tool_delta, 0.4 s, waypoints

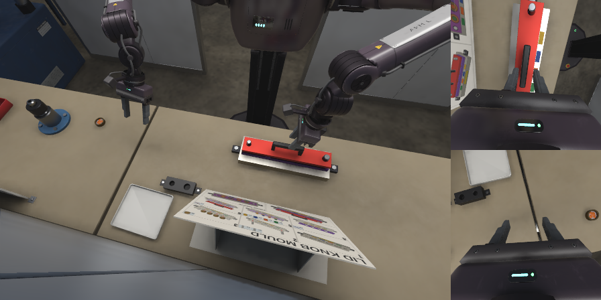R -338 624 468, -20 87 -46, -91 1 41, 70. L 192 631 362, -23 97 5, 20 0 98, 31. Base. Camera 767, -4 88 47, 100 4 0

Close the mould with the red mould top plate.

R500499499 L439524431508510473539 B500500500
